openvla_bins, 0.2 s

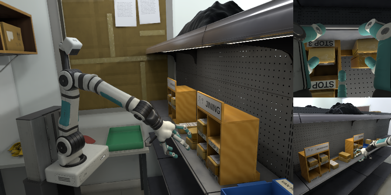R 155 221 921, 69 66 31, 45 -72 53, 100, tips 0 -58 146, 55 -18 146, 34 47 146, -35 47 146, -55 -18 146. Base. Camera 479, -6 -98 -21

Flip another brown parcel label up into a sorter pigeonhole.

135 102 156 128 126 140 162 128 128 128 128 128 128 128 128 128 128 128 128 128 128 128 128 128 128
